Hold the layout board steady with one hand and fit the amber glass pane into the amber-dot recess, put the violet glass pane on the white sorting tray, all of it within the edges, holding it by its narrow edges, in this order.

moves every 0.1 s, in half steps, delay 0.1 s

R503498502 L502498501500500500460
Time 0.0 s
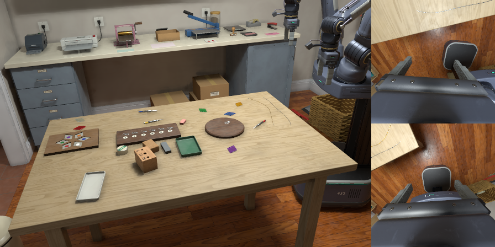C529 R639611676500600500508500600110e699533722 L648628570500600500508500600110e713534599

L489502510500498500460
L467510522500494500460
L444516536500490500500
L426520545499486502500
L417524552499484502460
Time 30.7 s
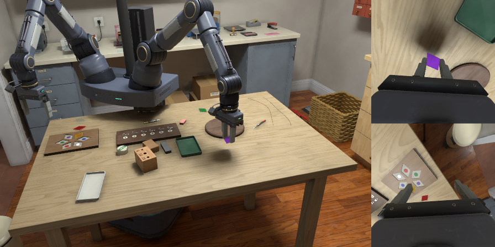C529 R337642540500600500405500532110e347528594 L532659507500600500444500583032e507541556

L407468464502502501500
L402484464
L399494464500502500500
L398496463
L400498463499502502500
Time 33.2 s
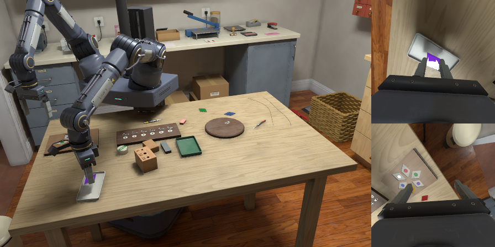C529 R337642540500600500405500532110e347527595 L410669458500600500450500586032e444573518

hold
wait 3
L501498503
L500502504
L500506507498498499500
L502508508
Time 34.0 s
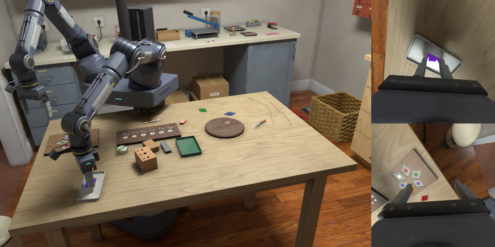C529 R337642540500600500405500532110e347527595 L410671458500600500449500586032e444573518

L500508507500498500500
L500508507
L501508506
L501508503
L502506501
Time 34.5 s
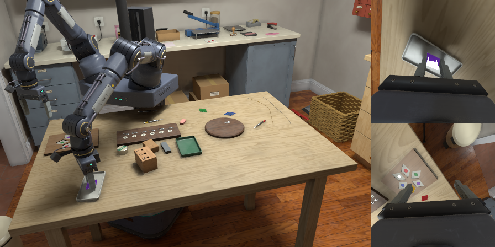C529 R337642540500600500405500532110e347527595 L410674460500600500448500586032e444574518

L501504503
L501504503
L501498503
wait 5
L499498502500500500510
L499498502500500500508
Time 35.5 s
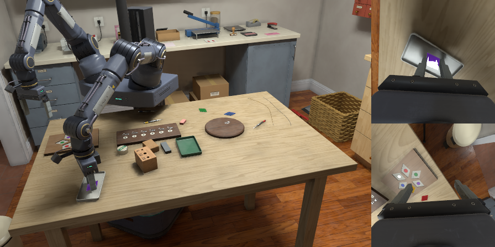C529 R337642540500600500405500532110e347527595 L410675460500600500448500586032e444575518

hold
hold
hold
L501488503
L501474503
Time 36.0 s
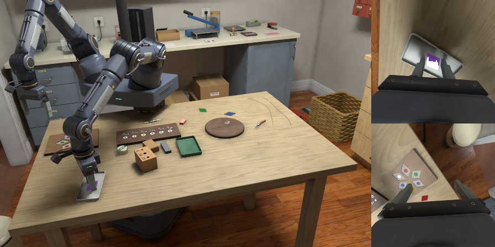C529 R337642540500600500405500532110e347527595 L410674460500600500448500586040e444574518

L499450502
L499426502500500500540
L501410503500500500540
L500408504500500500540
L498420503500500500540
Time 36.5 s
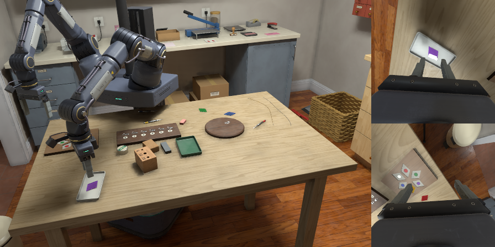C529 R337642540500600500405500532110e347527595 L410655460500600500448500586051e446562521

L501446503501500498540
L501470503501500498540
L499486502500500500530
hold
hold
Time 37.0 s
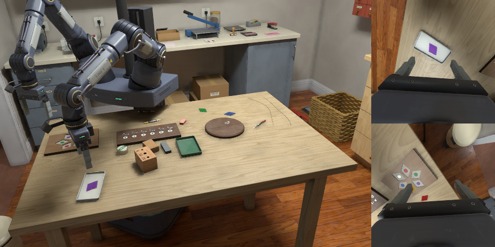C529 R337642540500600500405500532110e347527595 L409647460500600500448500586107e446559523

hold
hold
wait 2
L502500504
hold
hold
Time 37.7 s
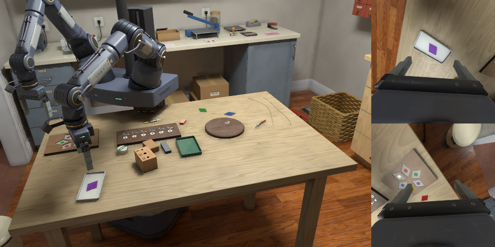C529 R337642540500600500405500532110e347527595 L410647460500600500448500586110e446559523

hold
hold
hold
hold
hold
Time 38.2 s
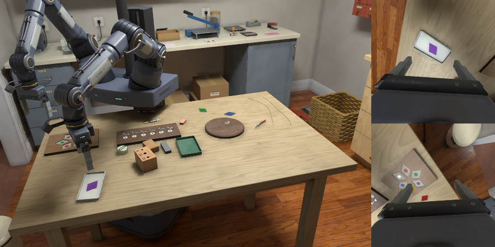C529 R337642540500600500405500532110e347527595 L410647460500600500448500586110e446559523

hold
hold
hold
hold
hold
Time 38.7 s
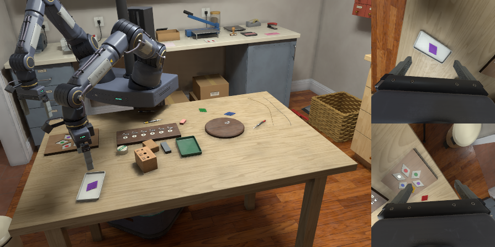C529 R337642540500600500405500532110e347527595 L410647460500600500448500586110e446559523

done
